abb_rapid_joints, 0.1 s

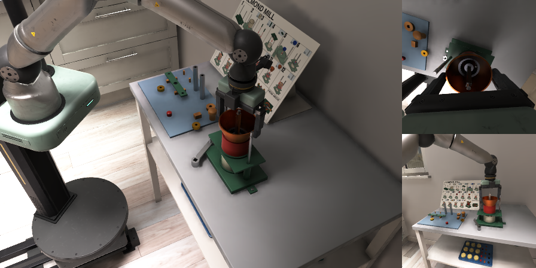R joints -16 44 -17 71 13 67 109, 668 66 179, 0 0 -100, 93 -36 0, 110. Torso joints 491. Camera 821 -591 806, -26 66 -71, 93 36 -1
MoveAbsJ [-15.5,44.0,-16.6,70.8,12.6,67.0,109.4], vmax, fine, tool0;
g_MoveTo 110.0;
Set_torso [491.4];

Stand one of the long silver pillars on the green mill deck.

MoveAbsJ [-15.6,43.2,-16.8,70.1,12.4,68.5,109.5], vmax, fine, tool0;
